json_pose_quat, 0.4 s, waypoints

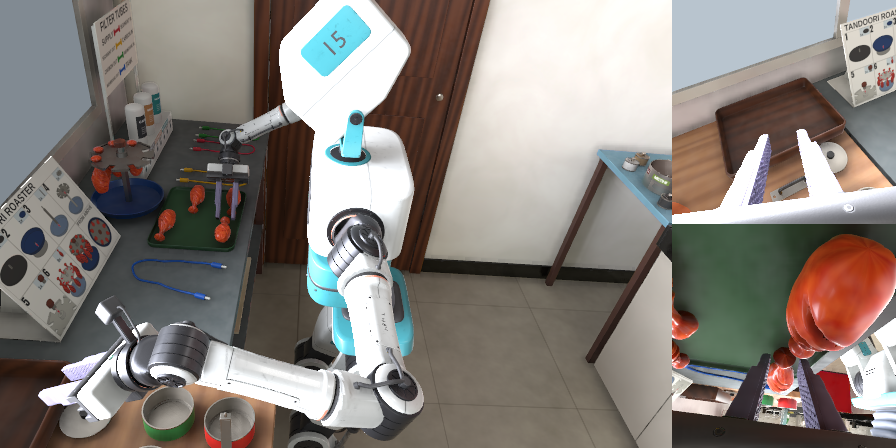R 399 -328 853, -5 79 -61, -100 -6 0, 36. L 494 517 1127, 76 -24 -60, -30 -95 0, 35. Base. Camera 161 998 1793, -7 -81 -58, -100 1 10
{"right": {"position": [0.399, -0.328, 0.853], "rotation": [0.302, -0.652, 0.617, 0.321], "gripper": 0.036}, "left": {"position": [0.494, 0.517, 1.127], "rotation": [0.066, 0.884, -0.138, 0.441], "gripper": 0.035}, "base": [0.000, 0.000, 0.000]}

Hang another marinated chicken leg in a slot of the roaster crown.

{"right": {"position": [0.399, -0.328, 0.844], "rotation": [0.303, -0.650, 0.619, 0.319]}}
